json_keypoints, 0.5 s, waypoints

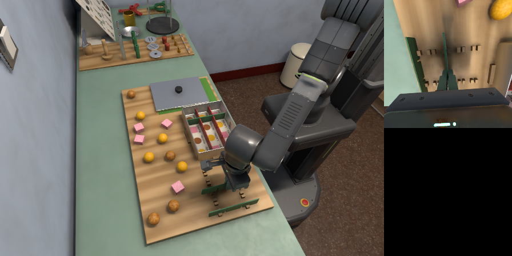R 487 237 47, 0 0 -100, 0 -100 0, 2. Base. Camera 721 536 749, -21 -61 -77, -96 28 3
{"arm": {"points": [486.8, 237.4, 167.1, 487.3, 248.1, 47.1, 487.4, 225.8, 47.1]}, "base": [0.0, 0.0, 0.000]}

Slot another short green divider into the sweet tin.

{"arm": {"points": [478.8, 183.0, 242.4, 479.4, 192.7, 122.4, 479.5, 172.7, 122.4]}, "base": [-0.1, 0.0, 0.000]}
